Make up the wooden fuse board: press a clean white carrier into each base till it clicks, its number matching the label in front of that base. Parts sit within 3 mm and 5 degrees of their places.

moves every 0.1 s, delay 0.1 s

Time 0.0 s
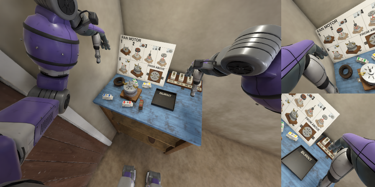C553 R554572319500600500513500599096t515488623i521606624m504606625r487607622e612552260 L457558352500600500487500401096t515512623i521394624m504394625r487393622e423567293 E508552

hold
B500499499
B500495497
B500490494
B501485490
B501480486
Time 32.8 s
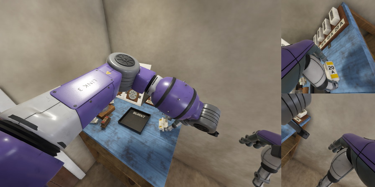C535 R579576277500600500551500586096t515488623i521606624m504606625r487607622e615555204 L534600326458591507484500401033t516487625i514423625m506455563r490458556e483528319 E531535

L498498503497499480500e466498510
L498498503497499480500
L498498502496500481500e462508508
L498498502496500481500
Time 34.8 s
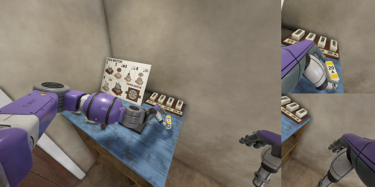C535 R579576277500600500551500586096t515488623i521606624m504606625r487607622e615555204 L536601331578562488484500401034t515487625i514423625m506455563r490457556e423551313 E531535

L501516500
L500509500
hold
Lt500473495r500499500
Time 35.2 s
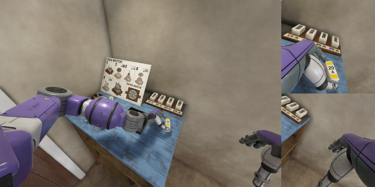C535 R579576277500600500551500586096t515488623i521606624m504606625r487607622e615555204 L536605331578562488484500401034t515487625i514423625m506455563r490457556e423554313 E531535

hold
hold
L500501500
L500502500
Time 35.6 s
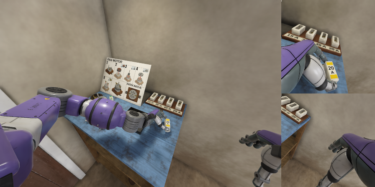C535 R579576277500600500551500586096t515488623i521606624m504606625r487607622e615555204 L536605331578562488484500401033t513487624i514423625m506455563r490457556e423554313 E531535

L500503500
L500502500t503474495
L500502500
L500502500
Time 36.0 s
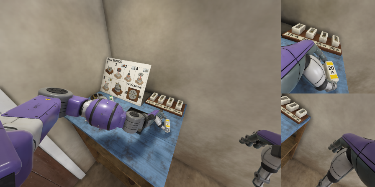C535 R579576277500600500551500586096t515488623i521606624m504606625r487607622e615555204 L536606330578562488484500401034t514487624i514423625m506455563r490456556e423555313 E531535

L500502500
L500502500
L500503500
L500503500
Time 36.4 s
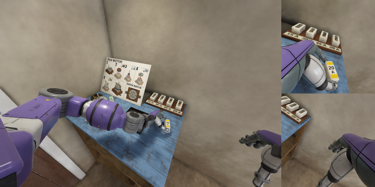C535 R579576277500600500551500586096t515488623i521606624m504606625r487607622e615555204 L536607331578562488484500401033t515487624i514423625m506455563r490456556e424555313 E531535

L500499500
hold
hold
hold
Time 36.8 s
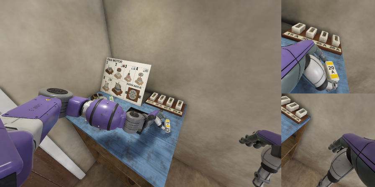C535 R579576277500600500551500586096t515488623i521606624m504606625r487607622e615555204 L536607331578562488484500401034t515487624i514423625m506455563r490456556e423555312 E531535

L500500500
hold
Lt500485498i502515497
Lt500499500i500501500
Lt500501500i500499500
Lt500501500i500499500
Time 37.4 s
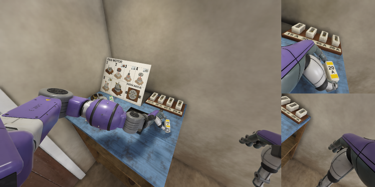C535 R579576277500600500551500586096t515488623i521606624m504606625r487607622e615555204 L536607331578562488484500401036t515489624i514421625m506455563r490456556e424555312 E531535

Lt500502500i500499500
Lt500502500i500498500
Lt500507500i501492500m500501504r500502503
Lt500509500i501488500m500500506r500501505
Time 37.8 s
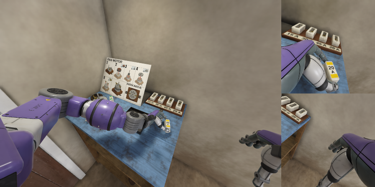C535 R579576277500600500551500586096t515488623i521606624m504606625r487607622e615555204 L536607331578562488484500401040t515492624i514418625m506456563r490457556e424555312 E531535

Lt500507500i501490500m500500507r500501505
Lt500503500i500496500m500500506r500501506
Lm500501505r500501505
Lm500501504r500501504
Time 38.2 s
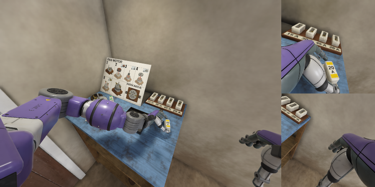C535 R579576277500600500551500586096t515488623i521606624m504606625r487607622e615555204 L536607331578562488484500401051t515498625i515409626m506456572r490459564e424555312 E531535

L500497500r500501502
L501491500500500502500r500501501
L502487500501500507500
L503489500502500513500
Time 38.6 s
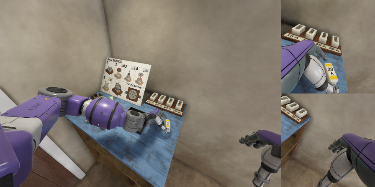C535 R579576277500600500551500586096t515488623i521606624m504606625r487607622e615555204 L536604331575565488485500401051t515498625i515409626m506457574r490460566e424553314 E531535

L503491499503500518500
L503493499503500520500
L503493499503501521500e527478513
L503493499504501521500e530478512
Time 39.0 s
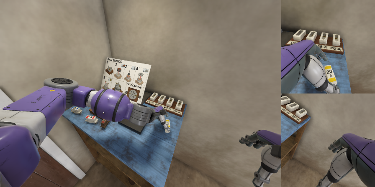C535 R579576277500600500551500586096t515488623i521606624m504606625r487607622e615555204 L536602330556583491484500401051t515498625i515409626m506457574r490460566e433545319 E531535

L503493499504500521500e532481510
L503494499503500520500e533483508
L504494500503500520500e534482507
L504494500504500520500
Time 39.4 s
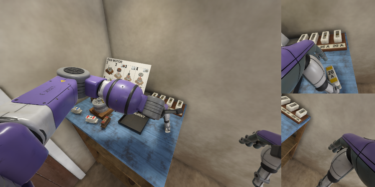C535 R579576277500600500551500586096t515488623i521606624m504606625r487607622e615555204 L536600330529595495484500401051t515498625i515409626m506457574r490460566e446538322 E531535

L504493500504500520500
L504494499503500520500
L503496499502500516500
L502498499502500509500
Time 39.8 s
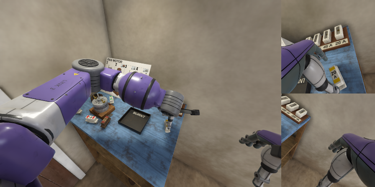C535 R579576277500600500551500586096t515488623i521606624m504606625r487607622e615555204 L537597330503600499484500401051t515498625i515409626m506457574r490460566e459532323 E531535

hold
hold
L500509500500499500500
L501518499e504507500
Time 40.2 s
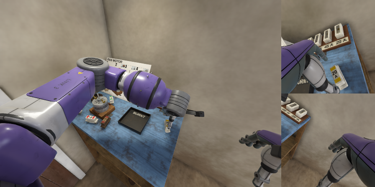C535 R579576277500600500551500586096t515488623i521606624m504606625r487607622e615555204 L537598330500600500485500401051t515498625i515409626m506457574r490460566e461533323 E531535

L501521499499499500500e504508500
L501518499
L500511499
L500505499
